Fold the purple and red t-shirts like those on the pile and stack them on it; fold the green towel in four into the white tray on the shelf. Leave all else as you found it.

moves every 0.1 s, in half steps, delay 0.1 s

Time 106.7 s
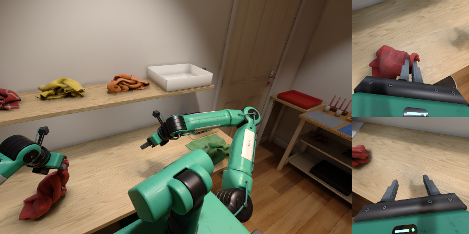C530 R476637417437571532547503588064e597606432 L399635373502584554600501496008e366616261

R518484478505478512500 L522394503525492500500e509474498
R518484480506478510497 L521394505527492501500e511472499
R515484481506480510500 L523394506527492501500e512470501
R513484481503478511500 L523394506525494498500e511470505
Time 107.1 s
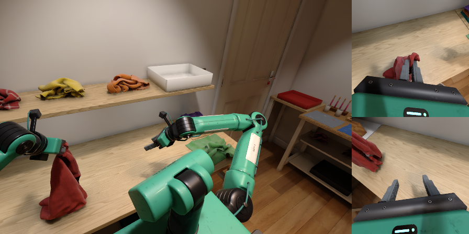C530 R480634412428565524533502594061e606611431 L404613374498573569600501502007e369610260

R512484485503478511500 L521392507525494498500e512468509
R512486486505478512500 L518394509527492501500e514466510
R509486488503480511500 L518392509526492503500e515466512
R509486488501480513496 L516392508524494502500e517464515
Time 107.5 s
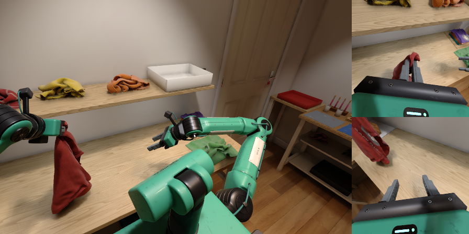C530 R483631409420558514518500598061e613617429 L408591376494559581600500507007e371603262

R507486489499480512500 L516392508524496502500e518462517
R507486487499480512500 L516392508524496502500e518462517
R507486489499480510500 L516394508524494504500e520462518
R507486489499480510500 L516392508524494504500e522462518
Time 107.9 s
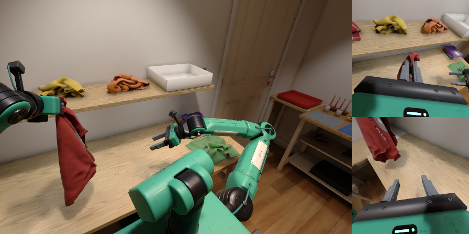C530 R484628407414551503503501600057e619623427 L411569378490544589599500511007e375596265

R506486491499480512500 L516392508524494502500e524462520
R504486491499480510497 L515396508522496502500e524464519
R499492487500484506500e487544519 L511420505518496503500
R496494484501488504500e471564534 L508446502514498502500
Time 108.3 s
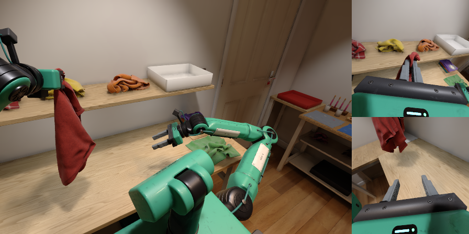C530 R485626406411544490489501599056e622627426 L414547380486529595599500514007e380587269

R498496493501492504500e466578535 L503462503510498501500
R503494503499494504500e468582529 L504464501508498502500
R507494504499498504500e480556515 L504474499506498501500
R504496501e490524506 L503488497
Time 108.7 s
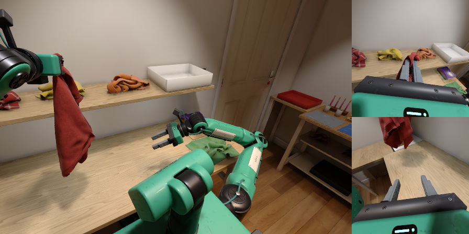C530 R485625405411542484482500598054e616642433 L415537381485522596599500516007e383584270

hold
R499498498
hold
hold
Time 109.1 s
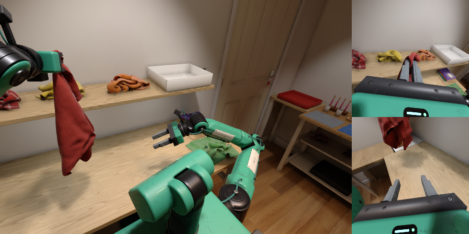C530 R486625405410541484482500598054e615645433 L415536381484521597599500516007e383583271

hold
R500500498 L499500496
hold
hold
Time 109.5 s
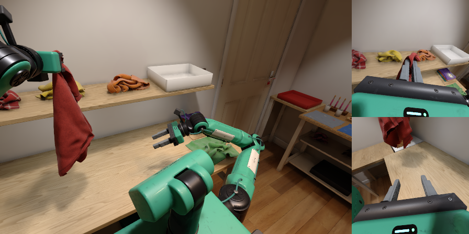C530 R486625405410541484482500598054e615645433 L415536381484521597599500516007e383583270

hold
hold
hold
hold
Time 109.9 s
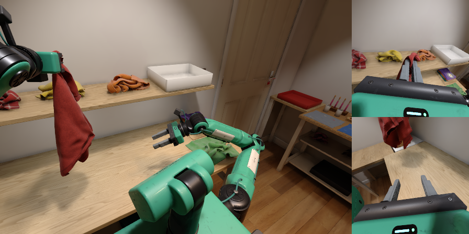C530 R486625405410541484482500598054e615645433 L415536381484521597599500516007e383584270

hold
hold
hold
hold
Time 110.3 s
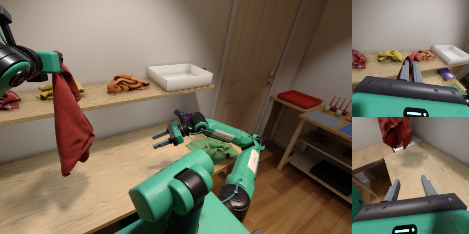C530 R486625405410541484482500598054e615645433 L415536381484521597599500516007e383584270

hold
hold
hold
hold
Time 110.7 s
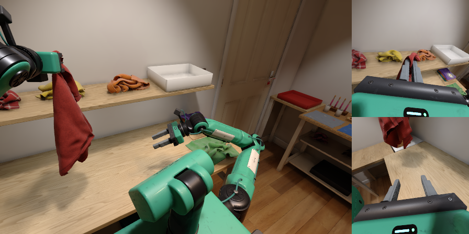C530 R486625405410541484482500598054e615645433 L415536381484521597599500516007e383584270

hold
R497498497490500498500 L501500494
R493498496478502497500 L504504493
R489500495470504495500 L504508491
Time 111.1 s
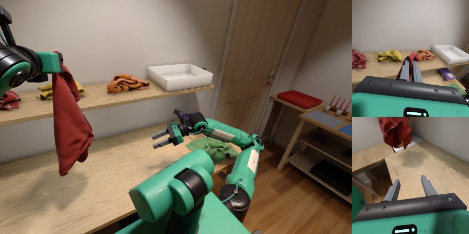C530 R485625405411541482482505598054e614645434 L415536381484521597599500516007e383584270

R487500493467504492497 L507508489
R487498493465504491500 L507508487
R487498493463504493500 L507508487
R487498495463506493500 L507510489
